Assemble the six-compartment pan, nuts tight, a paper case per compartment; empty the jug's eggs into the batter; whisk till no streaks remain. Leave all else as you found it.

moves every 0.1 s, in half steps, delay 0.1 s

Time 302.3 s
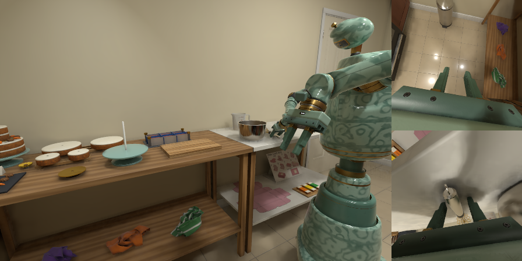C513 R646592582487574566402500480050e688524603 L568549379451585482464499593036e652476352

R501502502500500500460
R501502502500500500478
hold
hold
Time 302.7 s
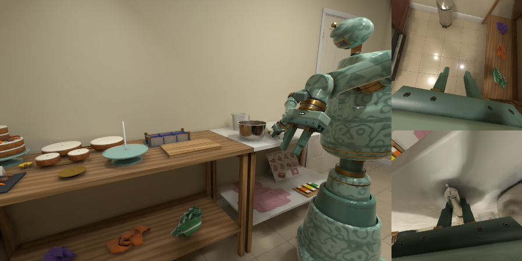C513 R646592582487574566402500480021e688524603 L568549379451585482464499593036e652476352

hold
hold
R503474501
R501442502498502501500
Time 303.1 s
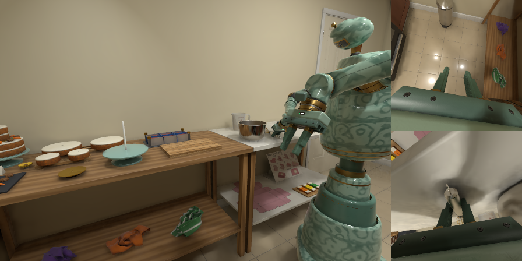C513 R647592582487574566402500480021e689523603 L568549379451585482464499593036e652476352

R497414499491506499500
R496396495482510497500
R490390489465520495500
R482390483449526494500
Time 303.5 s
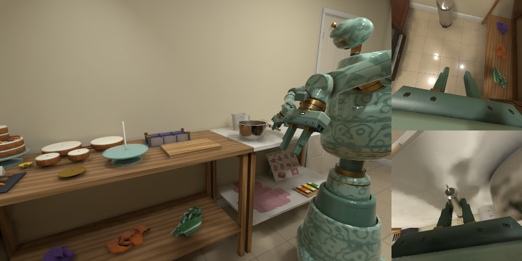C513 R646573581491581558401499486021e690509608 L568549379451585482464499593036e652476352

R473388477444528497500
R468388473443528500500
R461388471446528503500
R455390471451526506500
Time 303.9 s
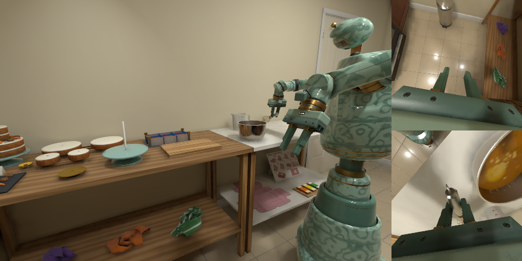C513 R640549576501598521400500507021e694495611 L568549379451585482464499593036e652476352

R451390472454524507500
R449390475456522508500
R444392478458522512500
R437398481456522514500
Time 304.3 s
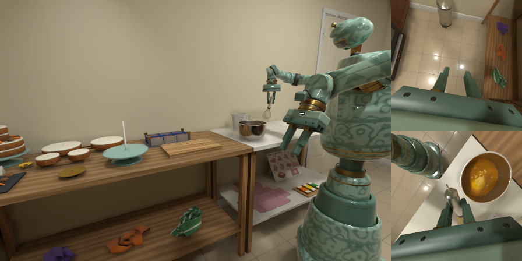C513 R629525571496599487403500526021e692487610 L568549379451585482464499593036e652476352

R423408483453524518500
R407422486448528521500
R399450493447530526500
R400476504452530526500
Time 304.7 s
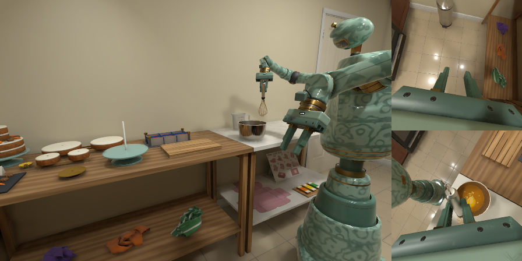C513 R610507567478586454410500544021e686488608 L568549379451585482464499593036e652476352

R427512507466522520500
R461538504483512512500
R485530501494506506500
R498512501
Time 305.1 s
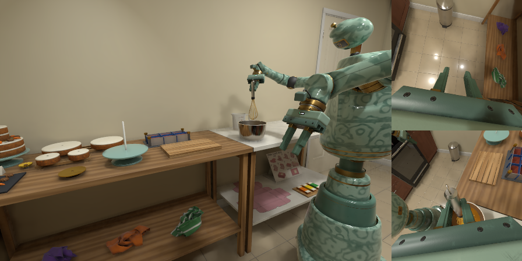C513 R597510568461571441417500556021e685497608 L568549380451585482464499593036e652476352

R502502499500500500500
R502502499
hold
hold
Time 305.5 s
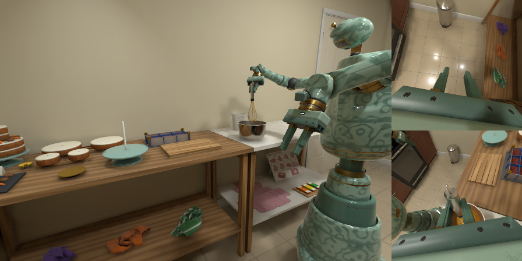C513 R597510568460570441417500556021e685497608 L568549379451585482464499593036e652476352

hold
hold
R500546500
R501592502
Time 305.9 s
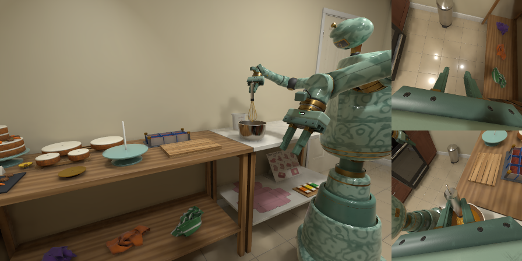C513 R597511568460570441417500556021e686499608 L568549379451585482464499593036e652476352

R506594511
R509576522
R509562533
R505556540
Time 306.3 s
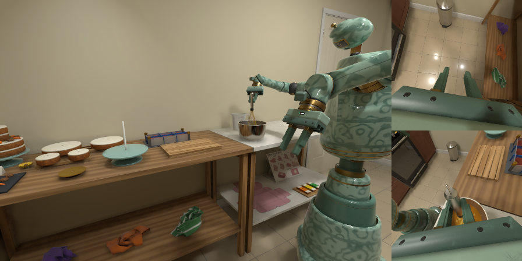C513 R598531571461570441417500555021e690509609 L568549380451585482464499593036e652476352

R480542536
R454526519
R441510475
R446502433
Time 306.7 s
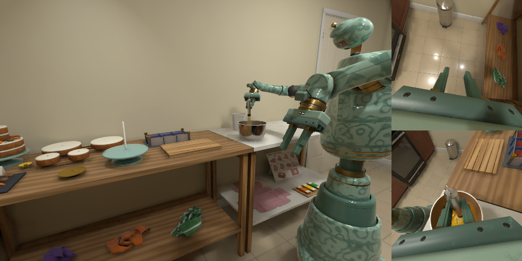C513 R592539577461570441417501555021e683511605 L568549380451585481464499593036e652476352

R486498412
R530496412500502500500
R570494443
R590496481
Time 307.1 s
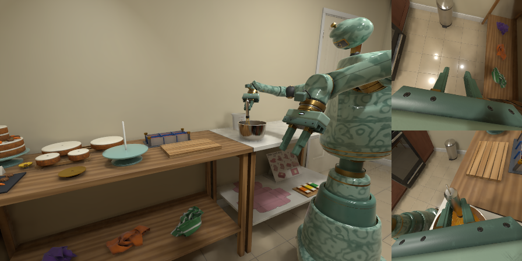C513 R592539560460571442417500556021e686513606 L568549379451585482464499593036e652476352

R583498529
R564498567
R520498586
R473498585
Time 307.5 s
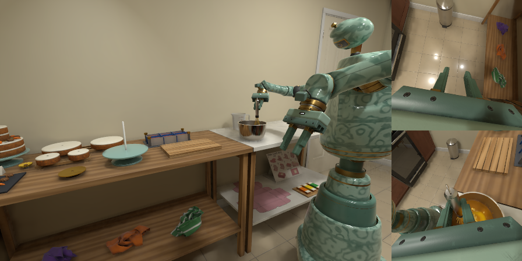C513 R607539571460570441417500556021e699512611 L569549379450585482464499593036e652476352

R432498554e437490483
R411498517
R417498471
R439496432
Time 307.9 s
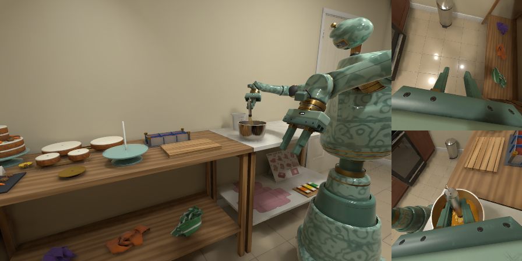C513 R590540575461571441417501555021e683511605 L568549380451585481464499593036e652476352

R484494413
R529496415
R569498441
R591498483
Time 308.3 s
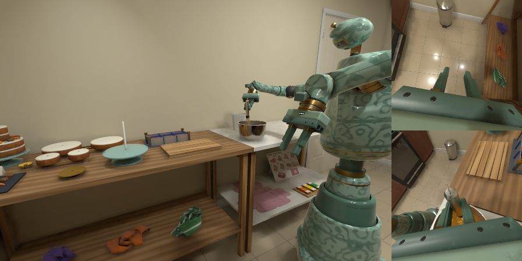C513 R592539560460571442417500556021e686513606 L568549379451585482464499593036e652476352

R586498531
R564498567
R517498585
R472498587
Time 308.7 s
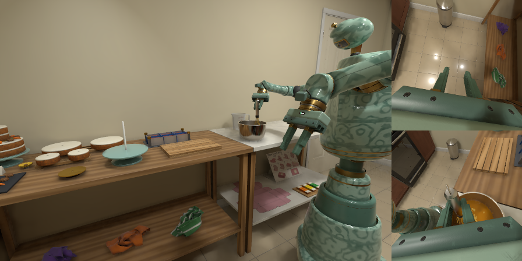C513 R607539568460570441417500556021e699512611 L568549379451585482464499593036e652476352

R432498556e439492482
R410500519e414492469
R417498471e419496466
R439496432
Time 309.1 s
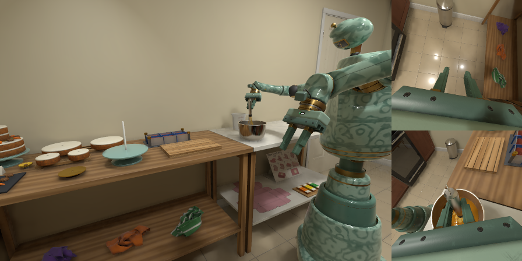C513 R592539577461571441417501555021e683511605 L568549379451585481464499593036e652476352

R484496413
R529498415
R568498446
R591496483
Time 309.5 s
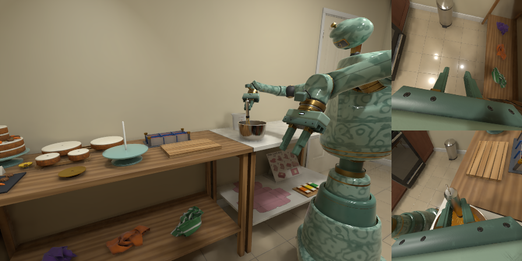C513 R592539560460571442417500556021e686512606 L568549379451585482464499593036e652476352

R585498529
R564498565
R517498585
R473500589
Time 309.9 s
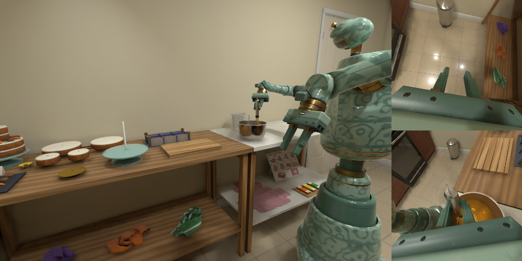C513 R607539568460570441417500556021e699511611 L568549379451585482464499593036e652476352

R431500559
R411498519
R417498471e420492468
R439498432
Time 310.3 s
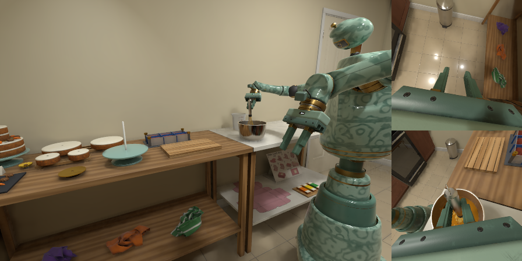C513 R592539577461570440417501555021e683511605 L568549380451585481464499593036e652476352

R484496413
R528496413
R570498443
R591498483
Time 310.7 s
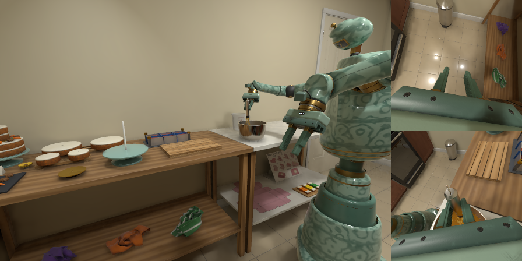C513 R592539559460571442417500556021e686512606 L568549379451585482464499593036e652476352

R586498531
R562498568
R518500587
R474500587
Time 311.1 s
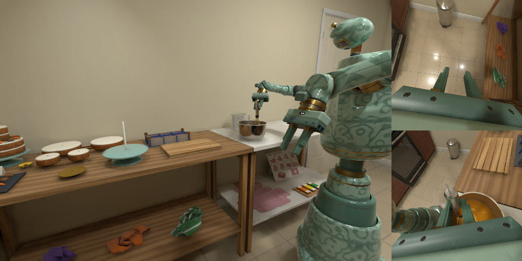C513 R607539568460570441417500556021e699511611 L568549379450585482464499593036e652476352

R432500556
R411498519
R417498471e422492467
R439498432
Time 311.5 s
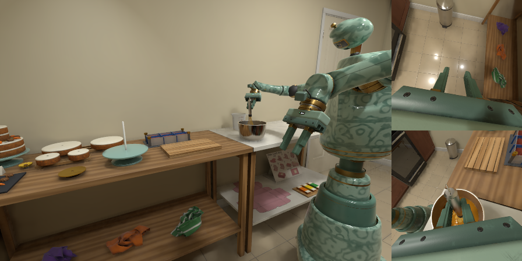C513 R592539577461571440417501556021e683510605 L568549380451585481464499593036e652476352

R484496415
R529498415
R570498443
R591498483
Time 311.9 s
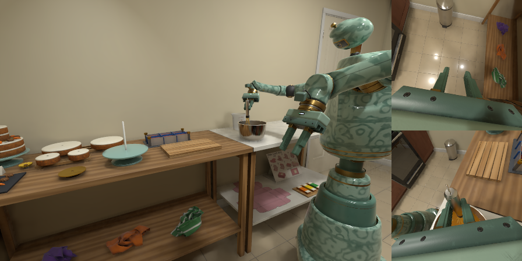C513 R592539560460571442417500556021e686511606 L568549379451585482464499593036e652476352

R586498531
R562500568
R518500587500498500500
R472498587
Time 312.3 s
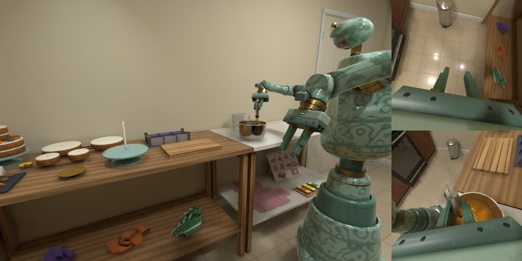C513 R607539568460570441417500556021e699511611 L568549379451585482464499593036e652476352

R433498558
R411500519
R417500471e419494466
R438498432e440494471
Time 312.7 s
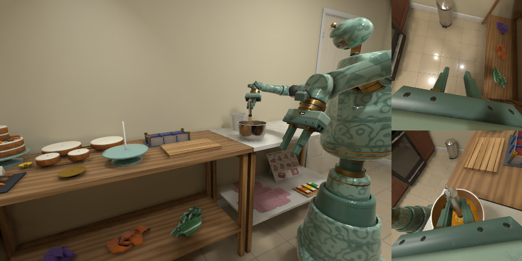C513 R592539577461570441417501555021e683510605 L568549380451585481464499593036e652476352

R484496413
R522498415
R527498447
R513498481
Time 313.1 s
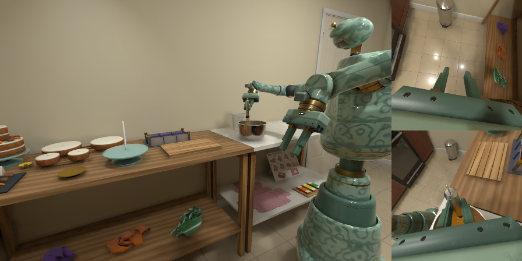C513 R590539560460571442417499556021e682511604 L568549379451585482464499593036e652476352

hold
hold
hold
hold
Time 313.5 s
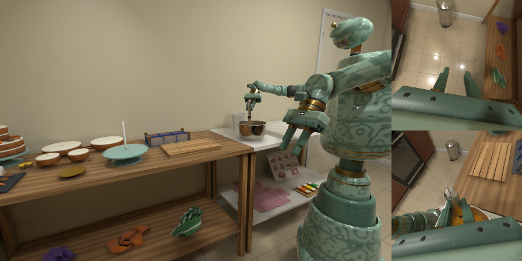C513 R591539559460571441417500556021e682511604 L568549379451585482464499593036e652476352

hold
R500498500
hold
hold
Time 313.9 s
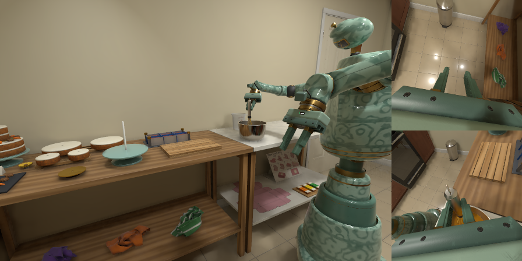C513 R591539559460571441417500556021e682511604 L568549379451585482464499593036e652476352

R545498496
R584498500
R587498532
R564500567
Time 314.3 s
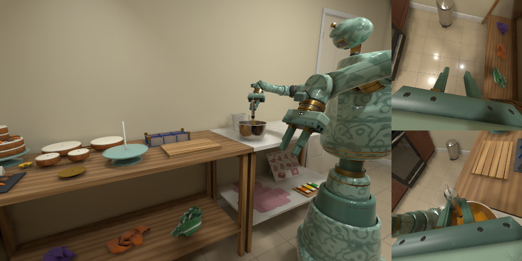C513 R602539559460570442417499556021e695511610 L568549379451585482464499593036e652476352

R516500587
R471500585
R432500556
R411498519
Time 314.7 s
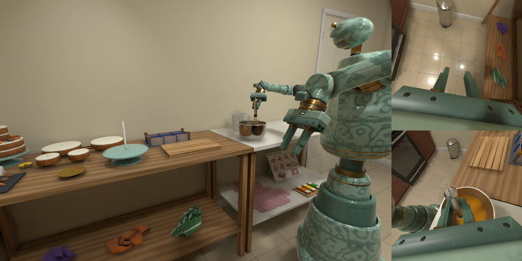C513 R602539577461570441417500556021e692510609 L568549380451585482464499593036e652476352

R418498470
R439498432e443496473
R484498413e478498490
R528498413
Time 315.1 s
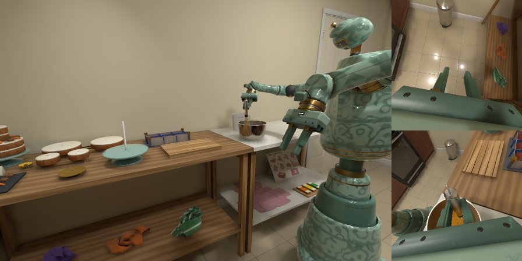C513 R587539568461571441417500556021e680510604 L568549379451585482464499593036e652476352

R569498441
R590500481
R586500531
R562500568
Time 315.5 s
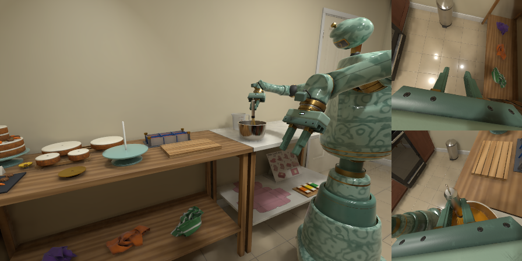C513 R602539559459571442417499556021e695511610 L568549379451585482464499593036e652476352

R517500585
R472500587
R433498558
R411498517
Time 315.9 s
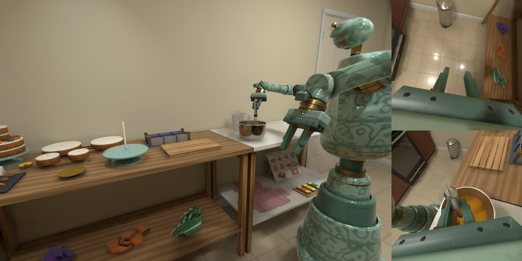C513 R602539577461570441417500556021e693510609 L568549379451585482464499593036e652476352

R416498469
R439500432e440496471
R484498413e482498491
R528498413
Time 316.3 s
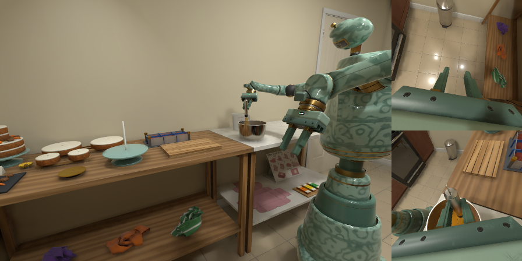C513 R587539568461571441417500556021e680510604 L568549379451585482464499593036e652476352

R570498443
R590498481
R585500529
R564500565
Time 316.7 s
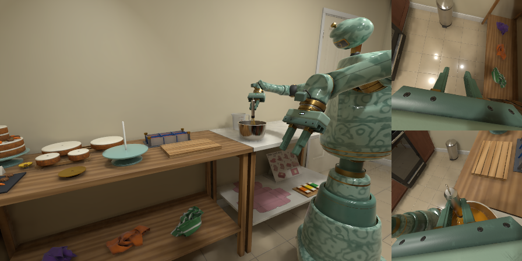C513 R602539560460571442417499556021e695510610 L568549379451585482464499593036e652476352

R517498585
R474500587
R433500558
R411500517
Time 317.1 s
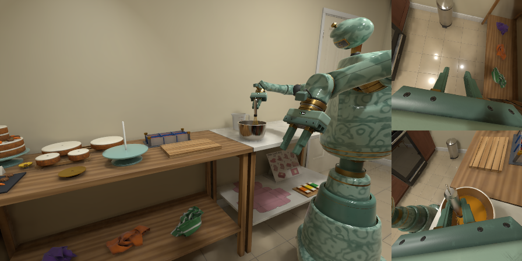C513 R602539577461570441417500556021e693510609 L568549380451585482464499593036e652476352

R416498469
R439498432e443494473
R486498412
R530498412
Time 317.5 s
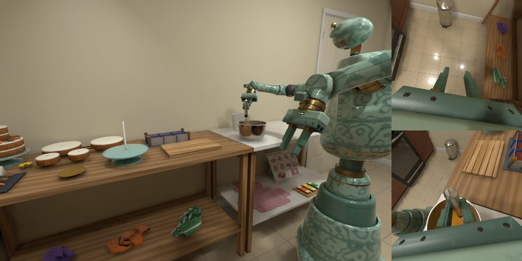C513 R587539568461571441417500556021e680509604 L568549379451585482464499593036e652476352

R570500443
R590498481
R585498529
R562500566
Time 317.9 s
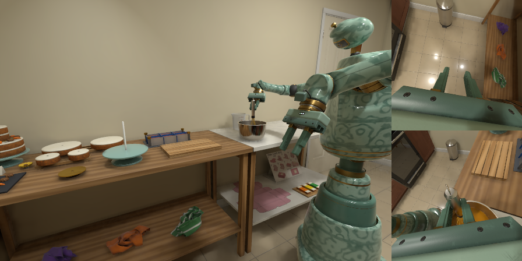C513 R602539560459570442417499556021e695510610 L568549379451585482464499593036e652476352

R517500585
R474500587
R433500558
R411500517
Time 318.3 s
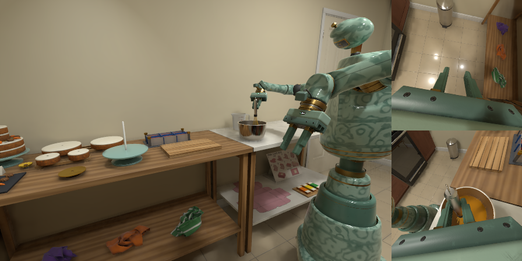C513 R602539577461570441417500556021e693509609 L568549380451585482464499593036e652476352

R416498469
R439498432e441494473
R483498411
R528496413
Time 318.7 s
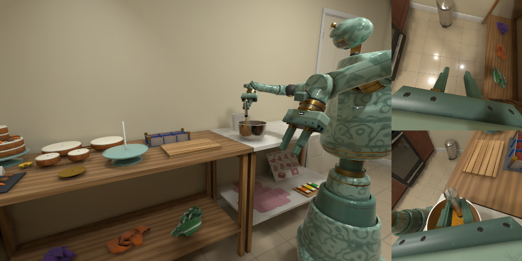C513 R587539568461571441417500556021e680509604 L568549379451585482464499593036e652476352

R570498443
R590498481
R585498529
R564500565
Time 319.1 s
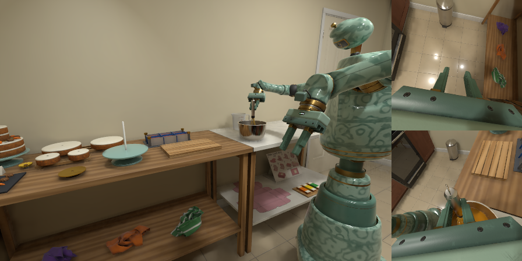C513 R602539560460570442417499556021e695509610 L568549379451585482464499593036e652476352

R519500584
R471498585
R433500558
R411500517
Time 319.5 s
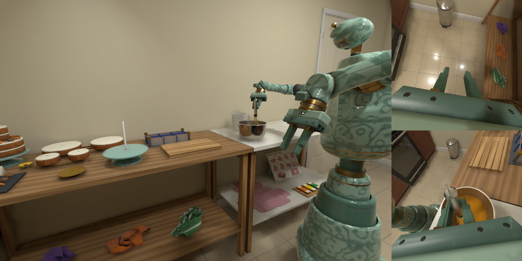C513 R602539577461570441417501556021e693509609 L568549380451585482464499593036e652476352

R416500469e417494466
R438498432
R484496413
R530498412
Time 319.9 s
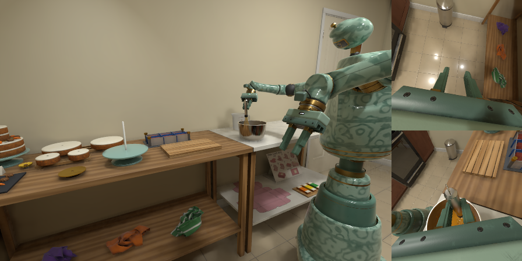C513 R587539566461571442417500556021e680509604 L568549379451585482464499593036e652476352

R569498441
R590498481
R585498529
R562500568
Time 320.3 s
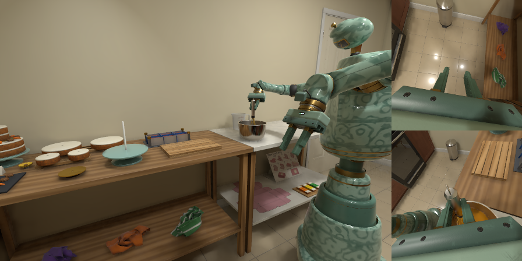C513 R602539559460570442417499556021e695509610 L568549379451585482464499593036e652476352

R518500587
R472498587
R432500556e437492483
R411500517
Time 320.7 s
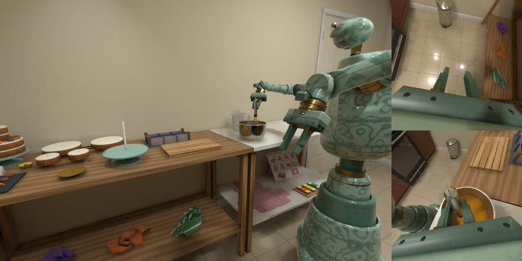C513 R602539577461570441417501556021e693508609 L568549380451585482464499593036e652476352

R418498470
R439498432
R484498413
R522498413
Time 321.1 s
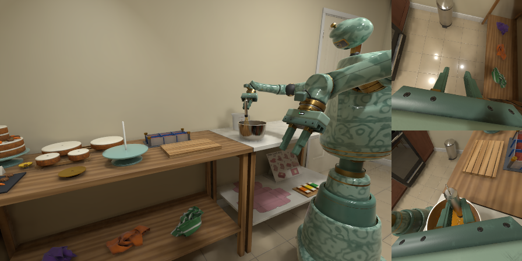C513 R587539568461571441417500556021e681509604 L568549379451585482464499593036e652476352

R525498448
R512498479
hold
hold
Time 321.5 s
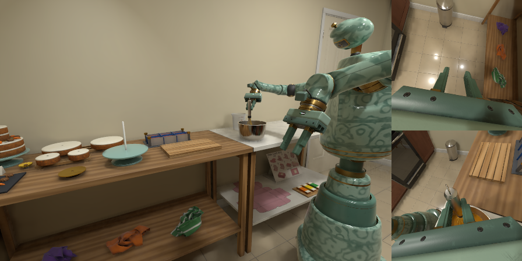C513 R591539559460571441417500556021e683509605 L568549379451585482464499593036e652476352

hold
hold
hold
R544500498
